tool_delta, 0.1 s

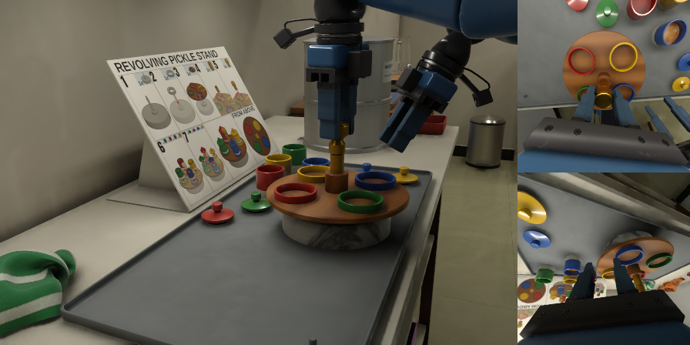R 224 200 791, -52 85 -5, 8 0 -100, 35. L 113 157 704, 0 100 0, 65 0 76, 33. Base. Camera 324, -1 30 95, 100 3 0

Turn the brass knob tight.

R500500500500500500500 L500500499500500500510 B500500500
